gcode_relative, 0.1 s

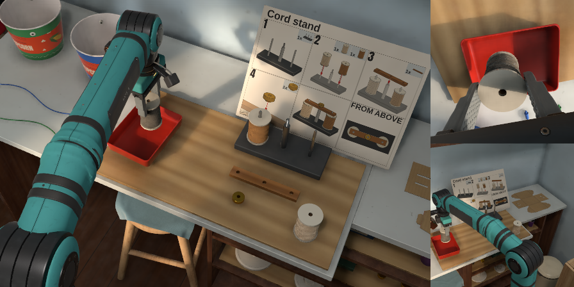R 572 343 131, 0 0 -100, -94 -35 0, 55. Camera 73 -390 1123, 42 43 -80, 72 -70 1

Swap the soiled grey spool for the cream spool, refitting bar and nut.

G91 G1 X-0.3 Y-0.4 Z-5.8 A0.2 B-0.1 C0.0 S45.0
